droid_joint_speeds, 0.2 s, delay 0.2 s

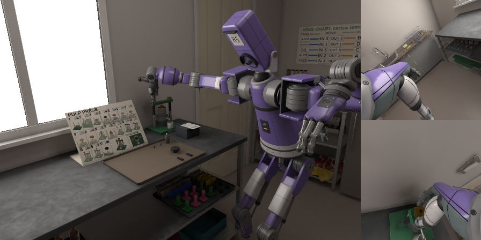R joints 103 84 -63 54 44 -96 81, 324 -768 228, 1 0 -100, -46 -89 0, 27, tips 11 25 125, 24 67 125, 7 67 125, -10 40 63. L joints 114 113 -60 122 96 -78 17, 331 453 321, 0 0 -100, -100 -9 0, 96, tips 15 12 123, 21 -106 124, 4 -106 125, -13 -107 122. Torso joints 432. Base. Camera 980 881 611, -44 -85 -29, -88 47 -3

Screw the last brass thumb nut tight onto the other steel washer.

[-0.10, 0.52, -0.21, 0.16, 1.13, 1.27, -2.02, 0.67, 0.000, 0.000, 0.000, -0.001, -0.007, -0.001, 0.000, 0.005, 0.000, 0.000, 0.000, 0.000, 0.00, 0.00, 0.00, 0.01, 0.00, 0.00, 0.00, 0.00, 0.000, 0.000, 0.000, 0.000, 0.000, 0.000, 0.000, 0.000, 0.000, 0.000, 0.000, 0.000, 0.000, 0.000, 0.000, 0.00]
